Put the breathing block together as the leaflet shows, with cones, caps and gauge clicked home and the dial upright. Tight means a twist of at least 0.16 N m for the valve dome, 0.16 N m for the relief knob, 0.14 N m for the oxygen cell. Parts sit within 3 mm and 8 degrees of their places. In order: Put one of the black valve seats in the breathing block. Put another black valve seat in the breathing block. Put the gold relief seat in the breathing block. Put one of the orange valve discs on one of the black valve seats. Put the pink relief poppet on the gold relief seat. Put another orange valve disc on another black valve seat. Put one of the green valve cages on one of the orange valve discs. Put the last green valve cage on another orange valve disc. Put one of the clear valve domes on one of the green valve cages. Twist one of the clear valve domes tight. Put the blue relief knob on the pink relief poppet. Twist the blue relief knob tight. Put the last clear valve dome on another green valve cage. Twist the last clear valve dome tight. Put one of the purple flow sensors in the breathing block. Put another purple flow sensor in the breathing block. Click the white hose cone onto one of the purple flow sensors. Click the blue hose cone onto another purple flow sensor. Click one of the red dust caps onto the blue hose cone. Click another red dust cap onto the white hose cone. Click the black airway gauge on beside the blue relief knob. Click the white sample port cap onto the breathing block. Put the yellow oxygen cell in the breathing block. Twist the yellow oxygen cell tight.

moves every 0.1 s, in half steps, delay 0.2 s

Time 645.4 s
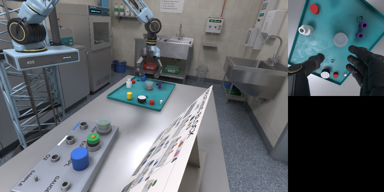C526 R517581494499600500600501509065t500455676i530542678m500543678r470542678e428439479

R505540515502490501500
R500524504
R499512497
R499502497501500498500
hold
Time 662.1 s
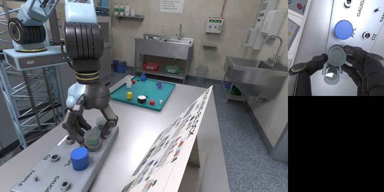C526 R469588353500600500401500513049t500466675i530528676m500538678r470528676e430456443

Ri500502500r500502500
Rt500500499m500501500
Rt500498500i500503500m500503500r500503500
Rt500494500i500508501m500506500r500508501
Rt500493500i500509501m500505500r500510501
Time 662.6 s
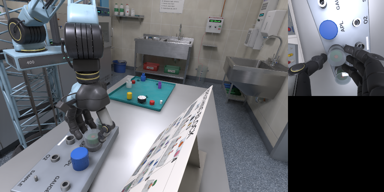C526 R469588353499600500413499549053t500463675i530530677m500539678r470529676e433458446

Ri500508501m500502500
Rt500497501m500499500r500505501
R500492500500494500500m500498500
R500480500500484500500i500502500m500497500
R500476500500462500500t500501500m500498500r500501500
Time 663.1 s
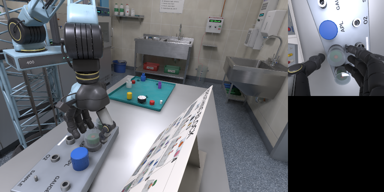C526 R469588353499600500413499549064t500457675i530539678m500544678r470539678e433458446

R500480500500440500500
R500488500501420498500
R499496502501406498500
R499500502500400500500
R499500502500400500500
